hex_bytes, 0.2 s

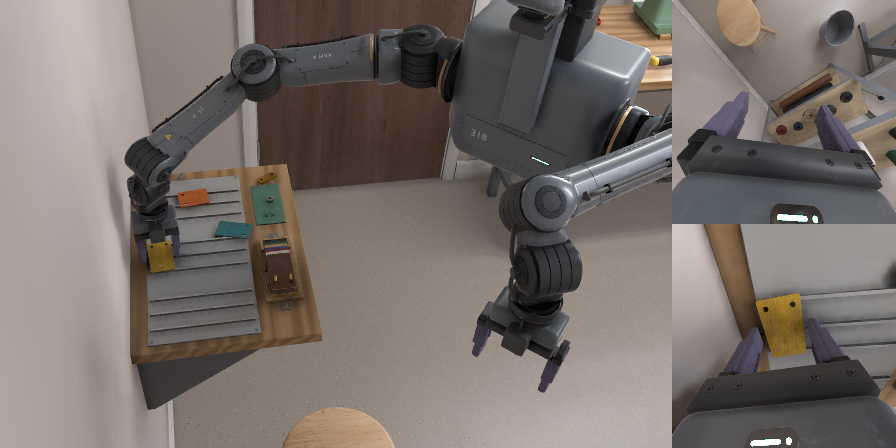R -341 1306 1186, 0 100 1, 96 0 29, 65. L 299 918 639, 0 100 0, 83 0 -56, 94. Base. Camera 1331, 3 71 70, 100 -5 0

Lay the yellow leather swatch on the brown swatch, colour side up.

8018028368008008004E8800800800800800800000800800800
